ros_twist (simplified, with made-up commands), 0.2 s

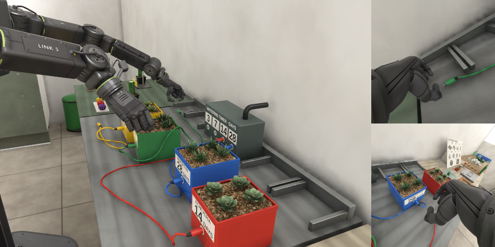R 643 -135 1010, 21 29 -93, 82 -58 0, 11, tips 14 23 90, 15 56 91, 5 36 62, -8 34 55, -18 33 50. L 613 518 867, 12 -17 -98, -81 -59 0, 13, tips 14 -22 90, 14 -57 91, 5 -37 63, -8 -34 55, -18 -33 50. Base. Camera 837 -772 1300, -13 91 -38, 99 14 1

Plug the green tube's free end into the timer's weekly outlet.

right_twist: {linear: {x: 0.000, y: 0.000, z: 0.000}, angular: {x: 0.00, y: 0.00, z: 0.00}}
right_gripper: {position: 0.011}
right_thumb: {thumb_x: 0.000, thumb_y: 0.000, thumb_z: 0.000}
right_index: {index_x: 0.000, index_y: 0.000, index_z: 0.000}
right_middle: {middle_x: 0.000, middle_y: 0.000, middle_z: 0.000}
right_ring: {ring_x: 0.000, ring_y: 0.000, ring_z: 0.000}
right_little: {little_x: 0.000, little_y: 0.000, little_z: 0.000}
left_twist: {linear: {x: 0.008, y: -0.014, z: -0.016}, angular: {x: 0.00, y: 0.00, z: -0.02}}
left_gripper: {position: 0.013}
left_thumb: {thumb_x: 0.000, thumb_y: 0.000, thumb_z: 0.000}
left_index: {index_x: 0.000, index_y: 0.000, index_z: 0.000}
left_middle: {middle_x: 0.000, middle_y: 0.000, middle_z: 0.000}
left_ring: {ring_x: 0.000, ring_y: 0.000, ring_z: 0.000}
left_little: {little_x: 0.000, little_y: 0.000, little_z: 0.000}
cmd_vel: {linear: {x: 0.000, y: 0.000}, angular: {z: 0.00}}
